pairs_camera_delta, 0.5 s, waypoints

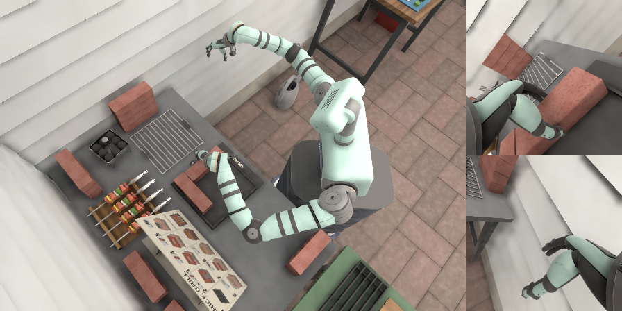R -79 -481 1483, -6 41 91, -94 -32 9, 73, tips 13 -3 104, 20 81 105, 5 82 105. L -125 30 1347, -6 43 90, 70 66 -26, 60, tips 13 -3 104, 20 -76 106, 5 -76 106. Base. Camera 1295, 6 -42 -91

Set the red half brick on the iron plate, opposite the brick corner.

R: position x=+0 y=+0 z=+0 grip=+1 thumb thumb_x=+0 thumb_y=-1 thumb_z=+0 index index_x=+0 index_y=+0 index_z=+0 middle middle_x=+0 middle_y=+0 middle_z=+0 | L: position x=-1 y=+34 z=-86 rotation rx=+5.4 ry=-3.1 rz=-6.1 grip=+12 thumb thumb_x=+0 thumb_y=+7 thumb_z=+0 index index_x=+0 index_y=-5 index_z=-1 middle middle_x=+0 middle_y=-7 middle_z=-1 | base forward=+0 left=+0 turn_left=+0.0
